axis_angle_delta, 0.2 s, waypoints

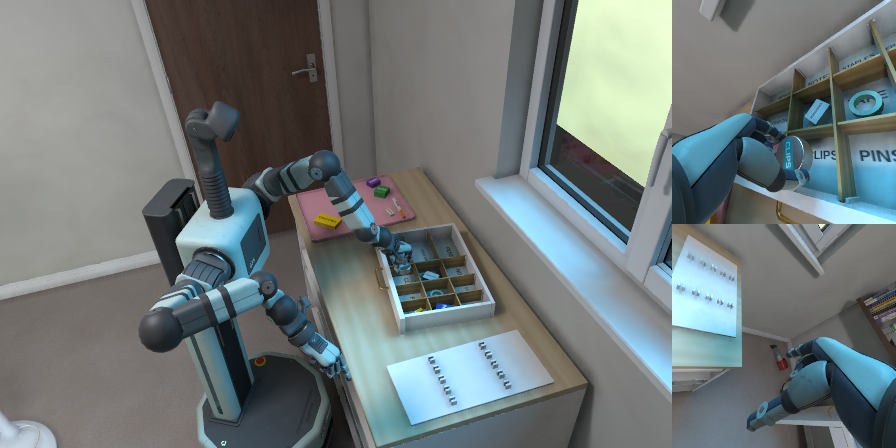R 440 -333 992, 1 0 -100, 97 -25 1, 61, tips 13 -11 103, 12 90 104, 5 37 62, -8 34 55. L 526 225 837, 0 -1 -100, -45 -89 1, 29, tips 13 -11 104, 13 -68 105, 6 -38 53, -8 -36 47. Base. Camera 742 -1071 2025, -25 76 -60, 96 25 -9

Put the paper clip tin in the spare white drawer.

right position: 0.0 0.0 0.0; gripper: 6.0; thumb: 0.0 0.0 0.0; index: 0.0 0.0 0.0; middle: 0.0 0.0 0.0; ring: 0.0 0.1 0.0
left position: 0.2 -0.2 -1.5; rotation: -0.52 0.51 0.68 0.5; gripper: 1.5; thumb: 0.1 -1.2 -0.1; index: 0.1 1.2 -0.1; ring: 0.0 0.1 0.1
base: 0.0 0.0 0.0
